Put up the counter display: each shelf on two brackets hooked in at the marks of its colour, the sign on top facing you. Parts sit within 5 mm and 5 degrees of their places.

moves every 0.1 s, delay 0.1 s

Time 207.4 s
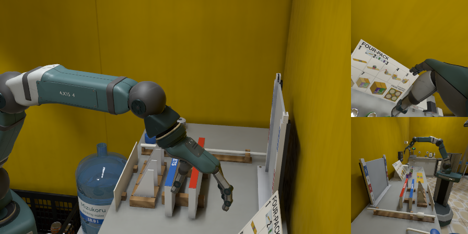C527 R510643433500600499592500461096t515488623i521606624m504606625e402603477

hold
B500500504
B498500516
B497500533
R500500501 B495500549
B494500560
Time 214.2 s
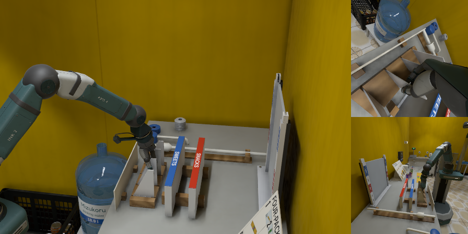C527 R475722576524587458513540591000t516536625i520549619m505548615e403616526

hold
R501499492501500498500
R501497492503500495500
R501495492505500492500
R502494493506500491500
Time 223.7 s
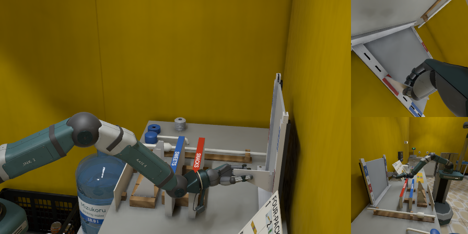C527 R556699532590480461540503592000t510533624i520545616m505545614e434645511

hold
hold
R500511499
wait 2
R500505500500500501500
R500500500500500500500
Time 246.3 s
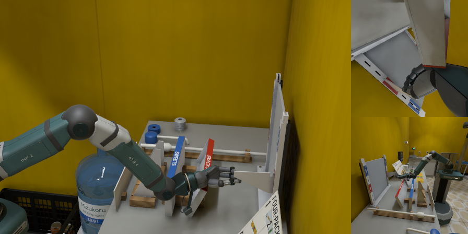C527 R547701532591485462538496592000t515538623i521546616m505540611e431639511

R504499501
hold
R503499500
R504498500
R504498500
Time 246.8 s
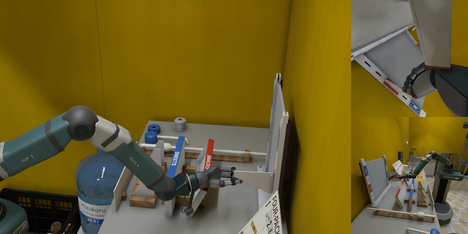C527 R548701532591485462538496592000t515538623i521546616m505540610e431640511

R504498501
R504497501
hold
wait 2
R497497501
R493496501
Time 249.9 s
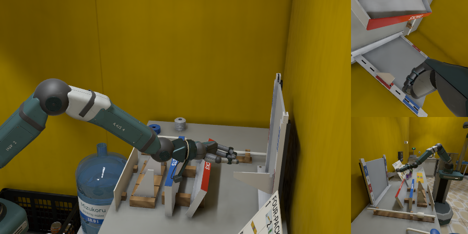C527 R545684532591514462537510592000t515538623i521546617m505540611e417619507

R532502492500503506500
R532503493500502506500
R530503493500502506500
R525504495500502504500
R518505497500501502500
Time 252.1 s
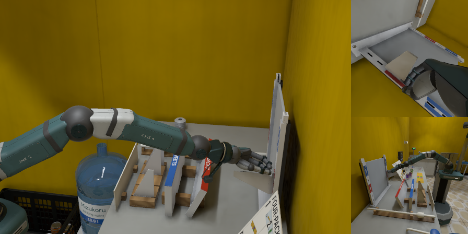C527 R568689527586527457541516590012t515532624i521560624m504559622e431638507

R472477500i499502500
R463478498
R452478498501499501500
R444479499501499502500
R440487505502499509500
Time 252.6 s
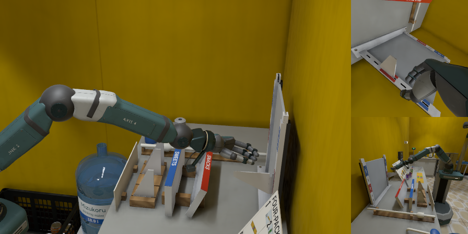C527 R552678527587527458539515591026t515526624i521568625m504567625e418620505

R440498512503499516500
R441507518504499521500
R442511520504500524500
R442513522503500525500
R443513523502500525500
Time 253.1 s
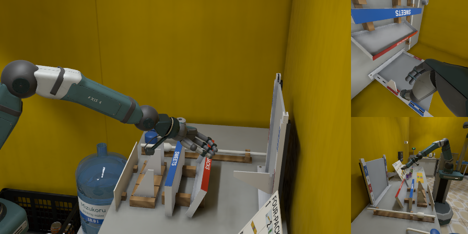C527 R520678534577552462533520592026t515526624i521568625m504567625e397604504

R444515524500500524500
R444517525499500522500
R444519525498500521500
R445521524497499519500
R450523522497499516500
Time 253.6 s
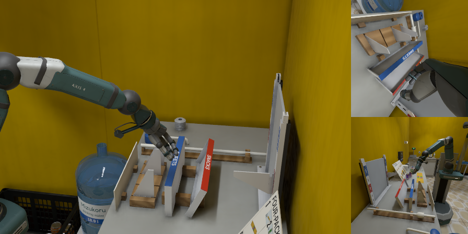C527 R490687545551577461522532592026t515526624i521568625m504567625e387600505

R458524519497499513500
R472524513498500509500
R485523508499500505500
R494515504
hold
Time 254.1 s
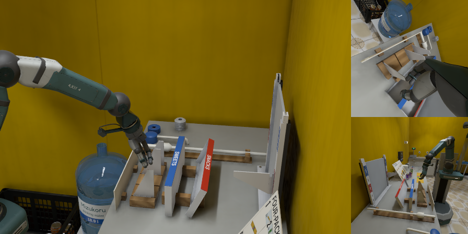C527 R471700552536584459514539591026t515526624i521568625m504567625e386600508

hold
hold
hold
R503509506
R505517511501500500500
R505523511
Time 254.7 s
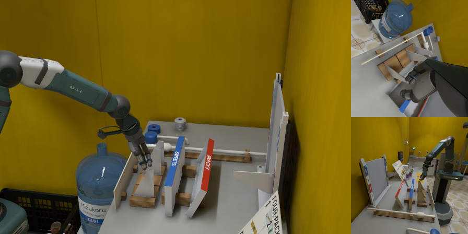C527 R471702553535584459513539591026t515526624i521568625m504567625e387601509

R503525507
R501526503
R500526501
R499524500
R499521500
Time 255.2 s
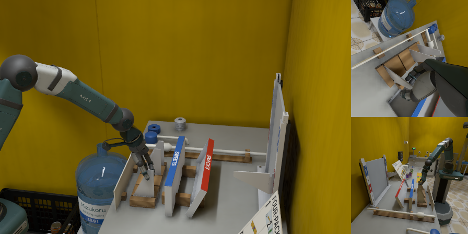C527 R473715557535584459513538591026t515526624i521568625m504567625e394605514

R499513500
hold
R500500500
hold
Rt501509500i500493500m500493500
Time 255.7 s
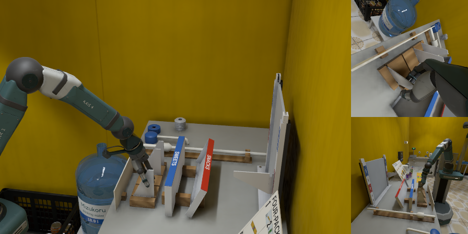C527 R473721556535584459513538591026t515526624i521568625m504567625e397607516

Rt501512500i500480493m501481491
Ri500480493m501481491
Ri499481491m501482489
Rt500504500i499482489m500487489
Rt500507499i499483489m501485487
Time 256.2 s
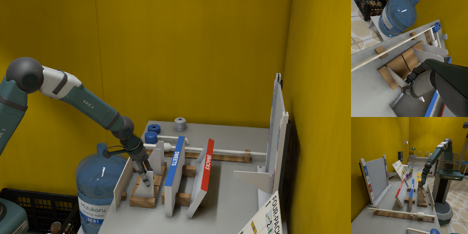C527 R473721557535584460513538591000t516534625i520550620m504548617e397607516

Rt500512497m501486488
Rt500519495i499486491m500488491
R500500495t501525492
Rt501529490
hold
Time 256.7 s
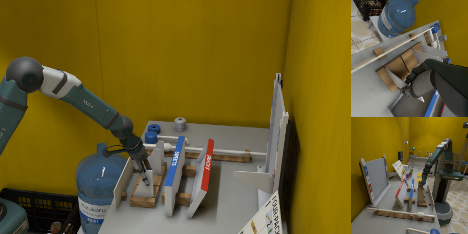C527 R472721558536584460513537592000t517533626i521547618m505545613e396607516

hold
R501499493501500498500
R501497493503500495500
R501495493504500493500
R502494494505500491500
R502493495505500491500
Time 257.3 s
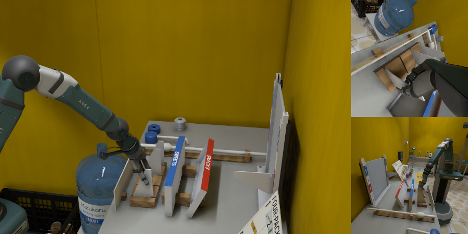C527 R472720558542583464515532593000t516534625i521547618m505545614e394605515

R501491495504500491500
R501488496503500494500
R501485497502500496500
R502481499501500497500
R501477499501499497500
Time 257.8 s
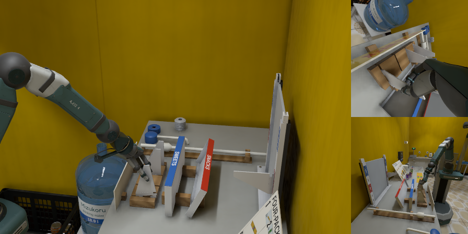C527 R472715558553580471519523596000t516534626i521546618m505545614e389602512

R501472499501499496500
R500468498500498496500
R501460498500498495500
R502452499501498493500
R505449497501497491500
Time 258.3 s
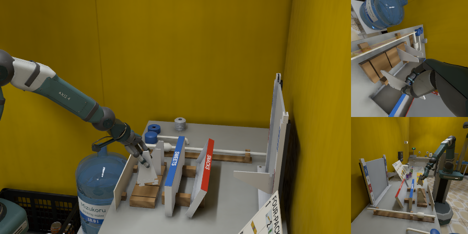C527 R473699558559576473518520596000t516533626i521545618m505545614e380598506

R509450496500497489500
R521457492500497486500
R532465488500498481500
R541474485499499478500
R545480485499500476500
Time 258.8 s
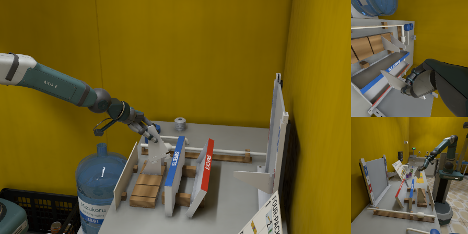C527 R482675555576560478517515597000t516533626i521545618m505545614e371595500

R547482484498500475500
R547483483496501475500
R547483483495502475500
R548483484495503475500
R549484484494503475500
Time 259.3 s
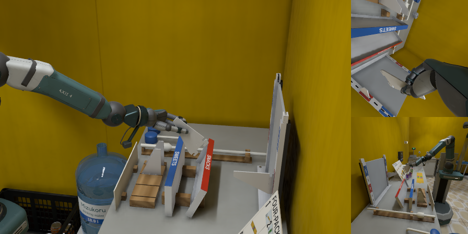C527 R506663547594522475523511597000t516533626i521545618m505545614e383598502

R549485484494504475500
R549488484494505475500
R550493484493506476500
R549500484493507479500
R546506484494506483500
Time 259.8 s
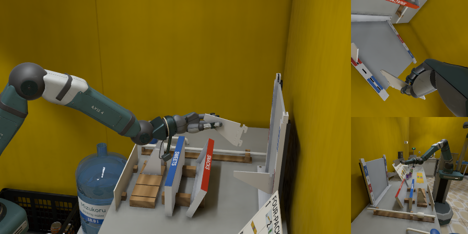C527 R532654539592477468535509593000t516533626i521545617m505545614e404609507

R537507489496505489500
R527506494499503494500
R514503498
hold
hold
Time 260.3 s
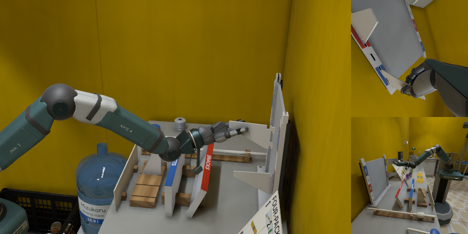C527 R549656533584459463543507590000t516533626i521545617m505545614e420623508

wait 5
R500500500
hold
hold
hold
R501503501501500497500
R502507501501500495500
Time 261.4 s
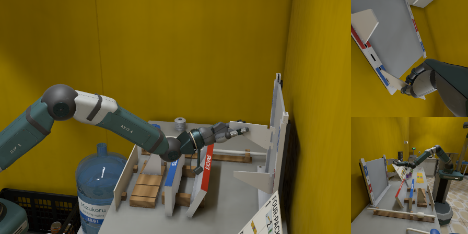C527 R549656533584459463543507590000t516533626i521545617m505545614e420623508

R505508502501500495500
R506504502501500496500
R505502501
R504500501
R503500500
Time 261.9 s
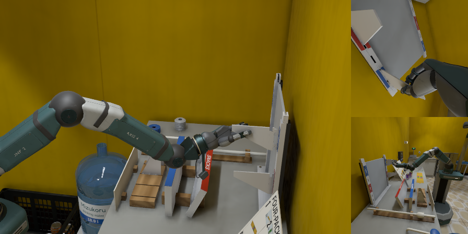C527 R552658534581455462543502590000t516533626i521545617m505545614e424629509

R502500500
R502499500
R502499501
R502499501
R502499500
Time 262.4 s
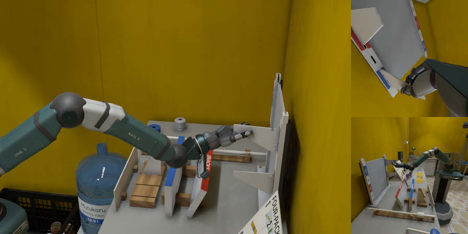C527 R553658534581455462543502590000t516533626i521545617m505544614e425630509

hold
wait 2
R497499500
R493499500
R494499501
hold
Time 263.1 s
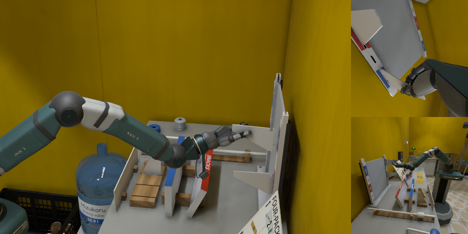C527 R551658534581455463543502590000t516533626i521545617m505544614e424629509

hold
R500500500
hold
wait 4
R500497500500500502500
R500495499500500504500
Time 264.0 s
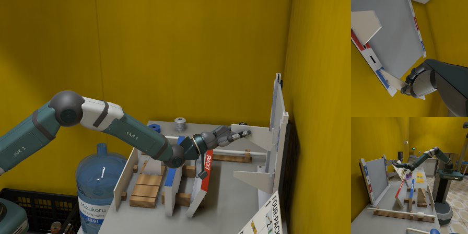C527 R551658534581455463543502590000t516533626i521545617m505544614e424628509

R501495499
R503498500
R504500501
hold
R501499500
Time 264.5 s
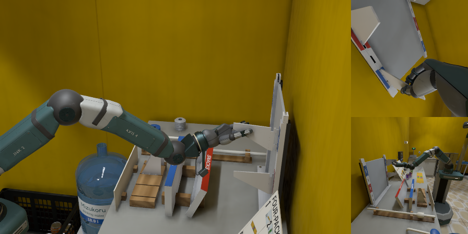C527 R552657534583458463543504590000t516533626i521545617m505544614e423627509

R502500501
R502500501
R502499500
hold
hold
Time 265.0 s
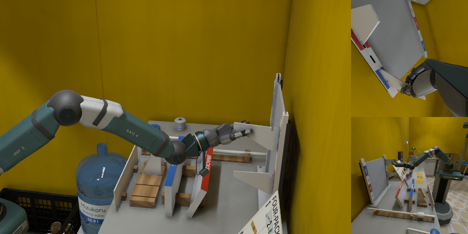C527 R553657534583458463543504590000t516533626i521545617m505544614e424628509

hold
R497499500
R493499500
R493499501
hold
R499500500500500500500
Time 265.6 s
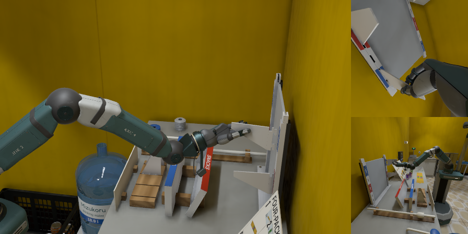C527 R551657534583458463543504590000t516533626i521545617m505544614e422626509

R500500500
hold
hold
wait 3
R502501500500500498500
R504502500501500496500
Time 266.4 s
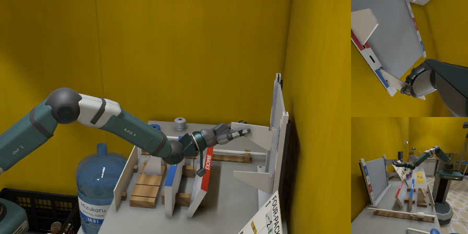C527 R551657534583458463543504590000t516533626i521545617m505544614e422626509

R505502500
R504500500500500498500
R502499500
R502499500
R502499500
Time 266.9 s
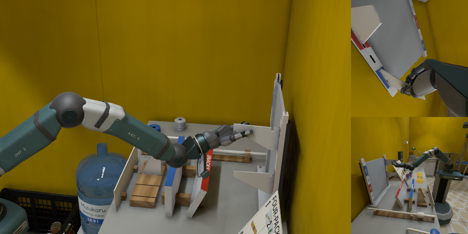C527 R553658534581455462543501590000t516533626i521545617m505544614e425629509

R502499500
R503499500
R503500500500500500500
R503500500
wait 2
R498499500
R494499501
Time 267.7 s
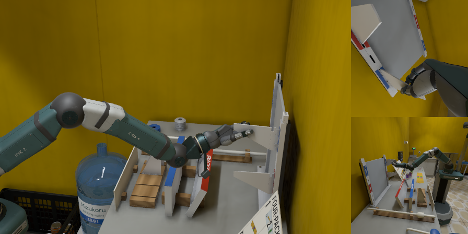C527 R553658534581455462543501590000t516533626i521545617m505544613e425630510

R494499501
hold
R500500500500500500500
R500500501
hold
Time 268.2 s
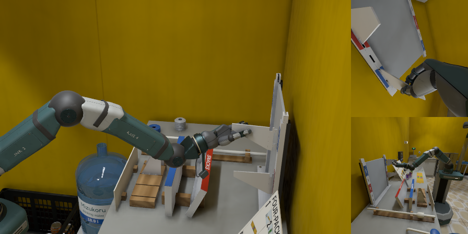C527 R552658534581455462543501590000t516533626i521545617m505544614e424628509

hold
hold
hold
R500500500
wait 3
R501499500
R502500499500500499500
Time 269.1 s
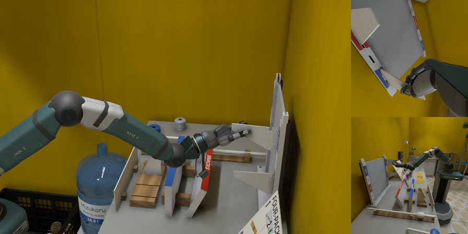C527 R551658535581455463543501590000t516533626i521545617m505544614e424628509

R502500499
R503500500
R503498501
hold
R502499500
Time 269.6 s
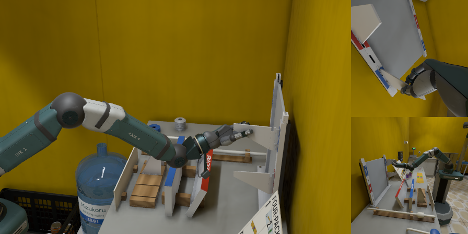C527 R553658535581454462543501590000t516533626i521545617m505544614e425630510

R502500500
R502500500
hold
hold
R500499500
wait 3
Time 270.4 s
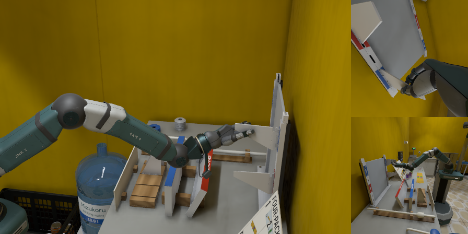C527 R554658534581454462543501590000t516533626i521545617m505544614e425630510

R502500499
R505500498500500500500
R506500498
R504500499
hold
hold
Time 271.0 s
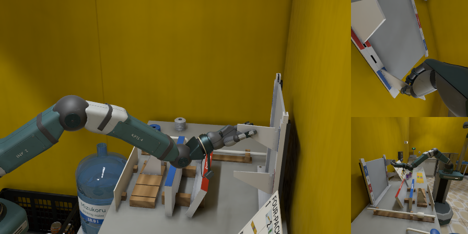C527 R556658534580454462543501590000t516533626i521545617m505544614e426632510

hold
R501500499
R500501500
R500502500
R501503500
R501504500
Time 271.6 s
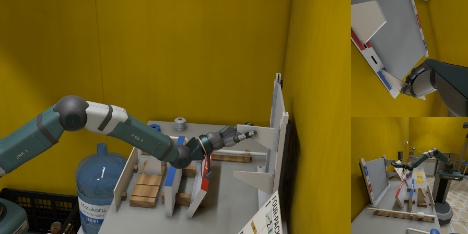C527 R556659534580455462543501590000t516533626i521545617m505544614e426632510

R501505499
R501505499
R501505498500500500500
R501503497
R501502495499501500500
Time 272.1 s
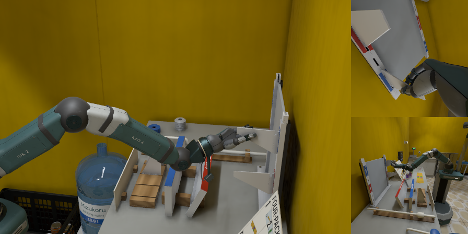C527 R555660534580454462543501590000t516533626i521545617m505544614e427633510

hold
hold
hold
R501501497t499503499i499494496m500494496
Rt501500500i500500501m500499500
R501500497t500498500i500502501m500502501
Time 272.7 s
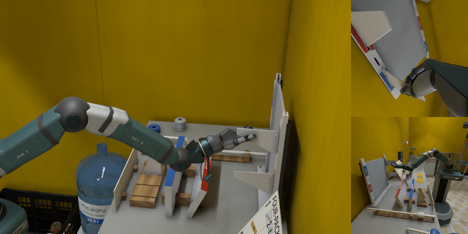C527 R555661533580454462544502590000t516531626i521545617m505543613e427633509

Rt500498499i501505501m500505501
R501499498t500489499i501515504m500516506
R500498498t499480498i501534506m500524508
R498495499t499485499i500527506m500521508
R497492500t499493499i499515503m499519505
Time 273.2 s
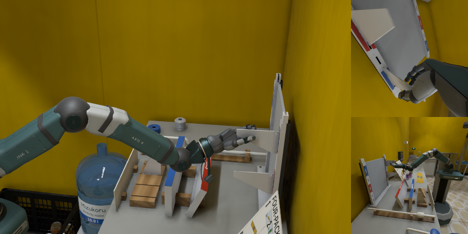C527 R556660532580454461544502590034t516517625i522569624m505563621e427633509

R495483500i499504501m499512503
R490475500
R476471498i500501500m500503501
R464472496501499501500i500501500
R458476497505497506500m500501500
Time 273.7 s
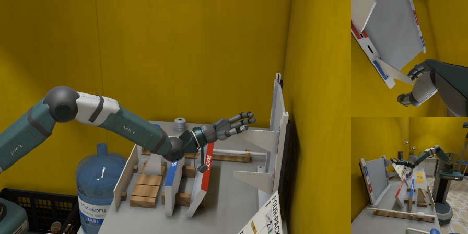C527 R548649532580454462544502590049t515514624i521578625m504578625e421624508

R459484501510494512500m500501500
R470496505515493520500t500501500
R483506509519493525500
R490511511521494528500
R491511511521496528500
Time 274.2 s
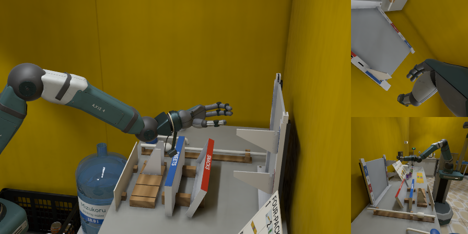C527 R533647534593490465535492593050t515514624i521579625m504579625e402607504

R490510511521499528500
R491511512521501529500
R492512512521503529500
R493512512520506529500
R494514512519508529500
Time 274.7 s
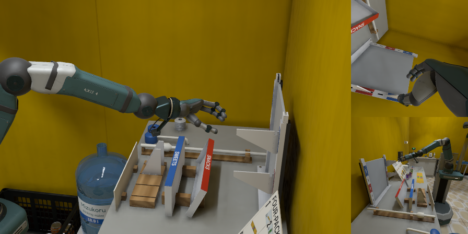C527 R528656540582550471544477587049t515514624i521579625m504579625e395603503

R494518513519510529500
R497528515518512528500
R499539516516514528500
R501548517515515528500
R502551517514517527500
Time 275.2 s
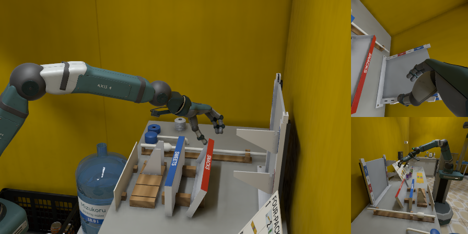C527 R525672548539590482572482567049t515514624i521579625m504579625e402608507

R502553518513519526500
R502553517510520525500
R501550514507517521500
R500544510505513515500
R499536506503508508500
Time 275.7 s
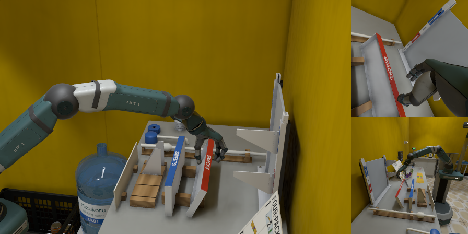C527 R524699556493600494592509539049t515514624i521579625m504579625e420625514

R499530502
R498525501
R495522501
R491513501500499500500
R487503501
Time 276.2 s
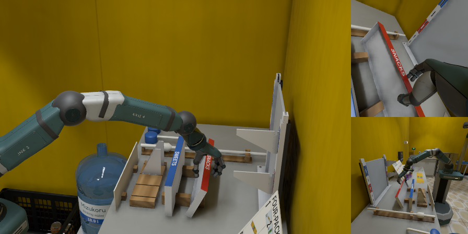C527 R522714558488599496593513534049t515514624i521579625m504579625e424631516

R485497502500498500500
R484497503
R485498503500498500500
R486497502
R487498501500499500500
